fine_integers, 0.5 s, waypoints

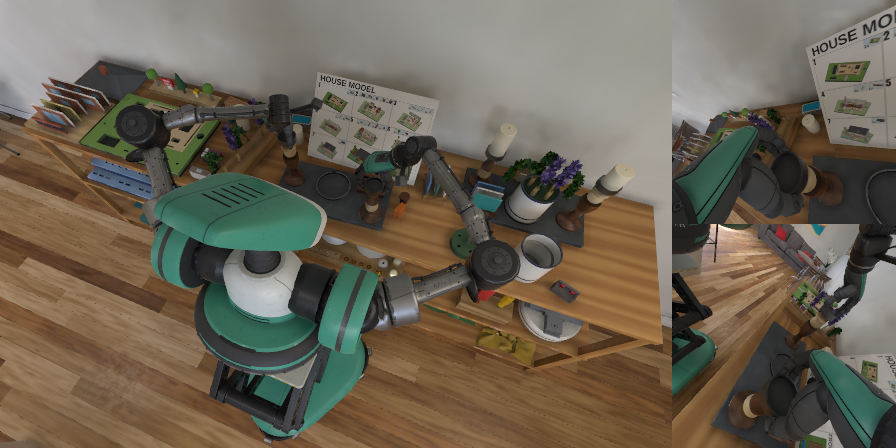R 473 -129 970, 0 0 -100, -2 100 -1, 57, tips 15 8 125, 24 81 125, 6 80 126, -9 40 66, -21 39 59. L 522 176 1020, 0 -1 -100, -76 -65 1, 56, tips 15 -7 124, 24 -78 125, 6 -78 126, -10 -40 66, -22 -40 59. Base. Camera -128 -265 1815, 45 20 -87, 37 -93 -2
47326,-12910,96992,-238,31379,-79,5687,1488,833,12465,2406,8079,12542,619,7961,12596,-948,3980,6626,-2148,3925,5920,52213,17580,102008,28517,-13027,7,5629,1534,-709,12420,2377,-7828,12533,633,-7848,12564,-1005,-4049,6581,-2182,-3958,5947,0,0,0

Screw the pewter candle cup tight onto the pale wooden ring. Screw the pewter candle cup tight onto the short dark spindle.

47229,-12952,97061,15053,27502,45,3935,1584,2259,12365,2315,7334,12444,623,7243,12347,-944,4014,6112,-2048,3925,5620,51981,17470,102029,18614,-25335,131,3900,1516,-2249,12329,2291,-7245,12443,631,-7251,12353,-1004,-4050,6149,-2066,-4057,5613,46,-48,-6
